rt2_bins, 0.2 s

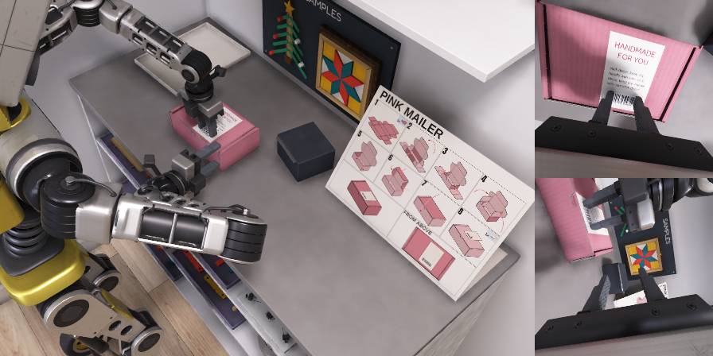R 411 -111 136, 97 22 -15, 15 0 99, 50. L 481 25 83, 5 1 -100, 7 -100 0, 35. Base. Camera -37 -866 1090, 40 50 -77, 77 -64 -1

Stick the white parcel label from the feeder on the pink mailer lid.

0 128 128 128 128 128 128 138 127 130 154 128 128 128 173 128 128 128
